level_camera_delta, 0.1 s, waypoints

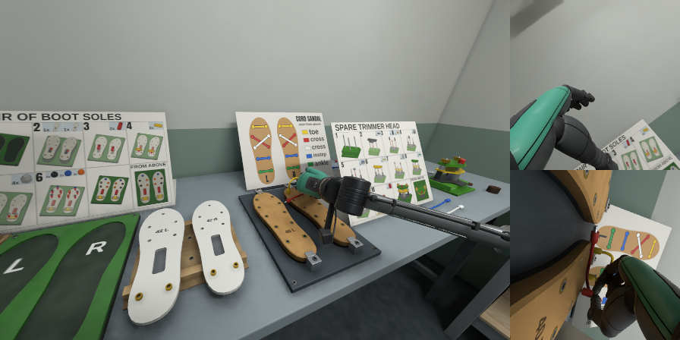R 201 270 485, 48 47 74, -82 -5 57, 0, tips 16 38 107, 19 53 109, 7 45 63, -10 43 55, -22 42 51. L -278 -128 202, -11 65 75, 9 76 -65, 96, tips 15 12 123, 21 -106 124, 4 -106 125, -13 -107 122, -28 -104 102. Base. Head -8 6. Camera 326, 2 40 92, 100 -4 0

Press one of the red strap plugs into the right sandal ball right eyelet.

R499513498497500500500t505518488i504482487m500500500r500500500l500500500 L500500502500500500500 B500500500 E500500
